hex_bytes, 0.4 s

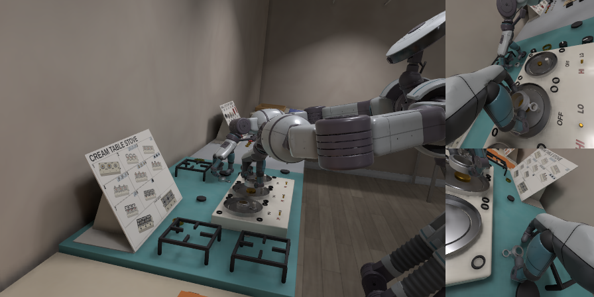R 36 508 1524, -1 100 -1, -70 -2 -72, 25, tips 24 26 133, 25 90 135, 9 54 93. L 146 451 1278, 0 100 2, 49 2 -87, 30, tips 23 -23 137, 24 -92 137, 9 -56 78. Base. Camera 532, 2 24 97, 100 -8 0

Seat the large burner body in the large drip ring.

80080D873800800800C818008008008008008008008008008037F887A800800800DF5800800800800800800800800800800800800
